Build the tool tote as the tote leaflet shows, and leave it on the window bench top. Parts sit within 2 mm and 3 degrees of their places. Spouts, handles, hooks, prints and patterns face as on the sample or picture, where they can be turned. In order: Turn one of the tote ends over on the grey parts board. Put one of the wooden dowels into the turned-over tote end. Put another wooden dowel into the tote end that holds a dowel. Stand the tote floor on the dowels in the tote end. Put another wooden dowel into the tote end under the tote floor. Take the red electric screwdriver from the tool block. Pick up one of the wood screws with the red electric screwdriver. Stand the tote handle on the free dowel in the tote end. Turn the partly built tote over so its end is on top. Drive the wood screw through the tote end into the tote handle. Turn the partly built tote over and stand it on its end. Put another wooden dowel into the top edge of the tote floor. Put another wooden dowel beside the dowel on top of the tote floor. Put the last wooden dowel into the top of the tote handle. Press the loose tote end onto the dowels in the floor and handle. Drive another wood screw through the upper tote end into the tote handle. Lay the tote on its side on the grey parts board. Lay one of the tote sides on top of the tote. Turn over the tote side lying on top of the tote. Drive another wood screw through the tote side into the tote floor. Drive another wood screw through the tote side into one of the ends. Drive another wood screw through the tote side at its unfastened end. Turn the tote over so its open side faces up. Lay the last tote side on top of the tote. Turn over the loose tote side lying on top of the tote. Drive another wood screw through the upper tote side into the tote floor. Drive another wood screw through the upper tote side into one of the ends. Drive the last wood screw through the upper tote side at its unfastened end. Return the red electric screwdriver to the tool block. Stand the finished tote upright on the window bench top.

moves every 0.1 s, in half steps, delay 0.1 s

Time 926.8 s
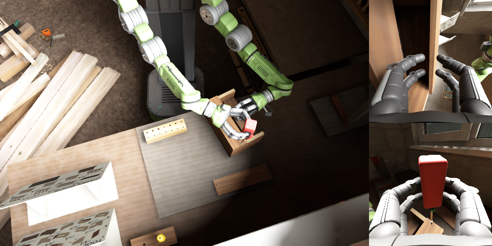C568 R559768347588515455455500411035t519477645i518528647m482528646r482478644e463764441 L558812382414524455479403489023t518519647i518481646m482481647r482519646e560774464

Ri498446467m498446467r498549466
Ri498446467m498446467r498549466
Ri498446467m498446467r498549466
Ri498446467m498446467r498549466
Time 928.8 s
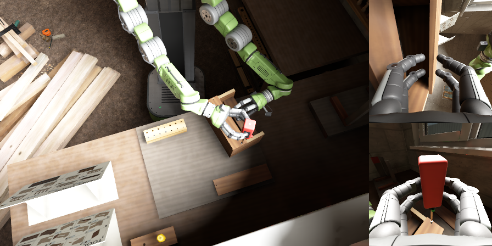C568 R558769348588513455455499411035t519477645i518528647m482528646r482478644e462765441 L558811383414524455479403489023t518519647i518481646m482481647r482519646e560774463

R500544502
R500548504
R498550504
R500550502
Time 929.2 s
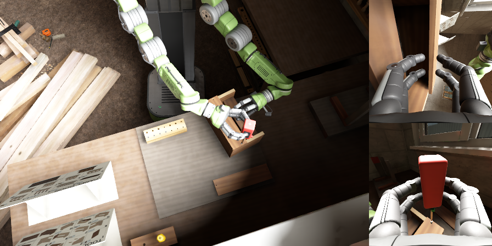C568 R558770348588513455455499411035t519477645i518528647m482528646r482478644e462765441 L558811383414524455479403489023t518519647i518481646m482481647r482519646e560774463

R500552502
R500554502
R500554502
R500556502
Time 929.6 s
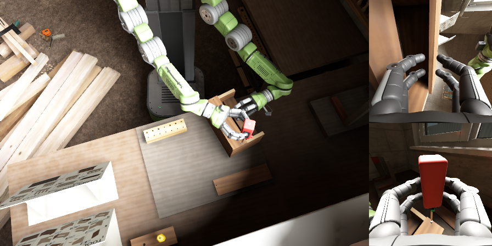C568 R558770348589512455455499411035t519477645i518528647m482528646r482477644e462765441 L558811383414524455479403489023t518519647i518481646m482481647r482519646e560774463

hold
R500556502
R502556502
R502556502
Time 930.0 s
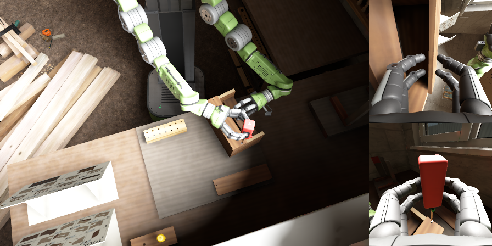C568 R558770348589512455455499411035t519477645i518528647m482528646r482477644e462766441 L558811383414524455479403489023t518519647i518481646m482481647r482519646e560774463

R502558502
R500558502
hold
R500558502
